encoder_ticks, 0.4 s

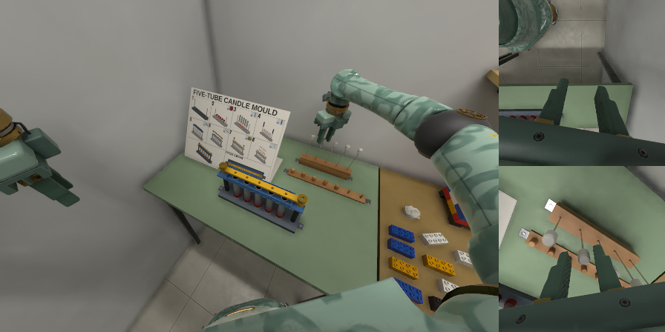R joints 87 43 -83 52 117 -106 36, 594 -418 957, -1 -1 -100, 11 -99 1, 29. L joints 97 64 -70 124 154 -137 -120, 380 282 1118, 0 1 -100, 80 59 0, 35. Torso joints 344. Base. Camera 141 -16 1379, 66 -14 -74, -21 -98 0
3041,2532,1105,2637,3378,846,2461,29,3155,2771,1255,3453,3797,488,683,35,344,0,0,2048

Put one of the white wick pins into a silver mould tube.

3042,2531,1105,2635,3378,846,2461,10,3155,2771,1255,3453,3797,488,683,35,344,0,0,2048
